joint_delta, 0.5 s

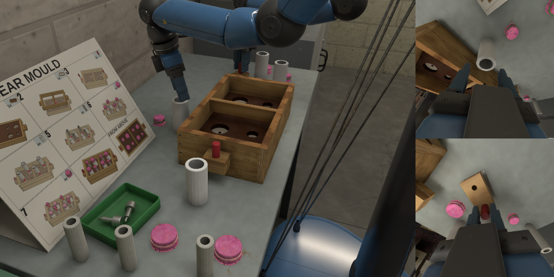R joints 9 3 87 0 -91 -70, 451 -277 75, 0 0 -100, 87 -49 0, 26. L joints -12 22 71 11 -102 51, 518 82 132, -19 -15 -97, 61 -79 0, 65. Torso joints 828. Base. Camera 128 869 555, 30 -77 -55, -93 -37 0

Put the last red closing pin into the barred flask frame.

R500499519500482500474 L495490517488508493500 B500500500
